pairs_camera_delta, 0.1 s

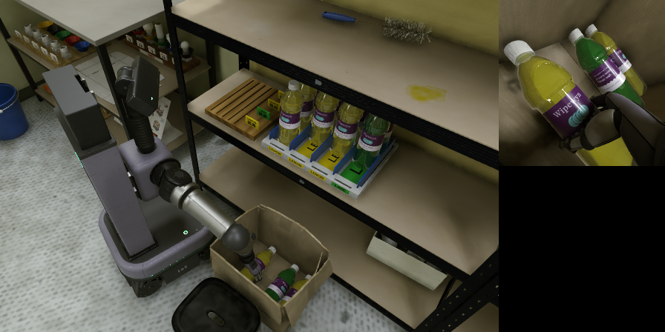R 10 467 1572, -23 49 84, 71 67 -20, 60, tips 14 6 106, 17 79 106, 4 78 105, -11 79 102. Base. Camera 1521, 0 -67 -74

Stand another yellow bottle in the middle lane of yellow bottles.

position x=+6 y=-28 z=-42 rotation rx=+5.0 ry=+2.9 rz=-2.0 grip=-16 thumb thumb_x=+1 thumb_y=+25 thumb_z=-3 index index_x=+0 index_y=-16 index_z=+1 middle middle_x=+0 middle_y=-8 middle_z=+0 ring ring_x=+0 ring_y=-7 ring_z=+0 | base forward=+0 left=+0 turn_left=+0.0
